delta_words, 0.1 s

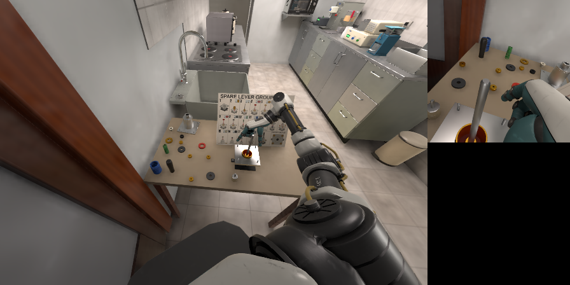R 190 537 487, -18 91 -37, -98 -12 17, 72, tips 15 -13 123, 15 106 124, 6 43 74, -10 40 66, -22 39 60. Base. Head -29 46. Camera 672, 1 75 67, 100 -2 0

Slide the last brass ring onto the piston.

R left 7 down 1 away 3 cw 1 close 2t500504501i500497501m500500500r500499500l500500500
